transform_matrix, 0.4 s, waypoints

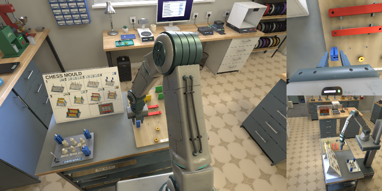R 477 99 55, 1 0 -100, 6 -100 0, 36. Base. Camera 4 138 746, 70 -10 -71, -15 -99 0
matrix: 0.998 0.058 0.005 0.477 0.058 -0.998 -0.003 0.099 0.005 0.003 -1.000 0.055; gripper: 0.036
base: 0.000 0.000 0.000

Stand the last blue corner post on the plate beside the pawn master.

matrix: 0.998 0.058 0.005 0.477 0.058 -0.998 -0.003 0.099 0.005 0.003 -1.000 0.059; gripper: 0.000
